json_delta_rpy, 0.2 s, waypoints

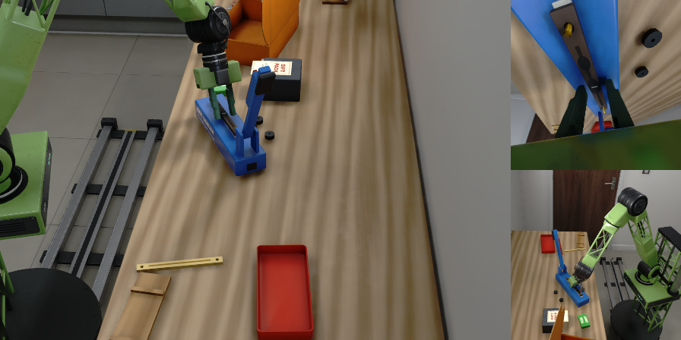R 672 27 66, 9 -40 -91, 97 23 -1, 32. Base. Camera 502 -1469 1088, 13 77 -62, 98 -17 -2

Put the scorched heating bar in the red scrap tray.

{"arm": {"position": {"x": 0.6, "y": 0.7, "z": 0.0}, "grip": 0.08}, "base": {"forward": 0.1, "left": 0.1, "turn_left": 0.0}}
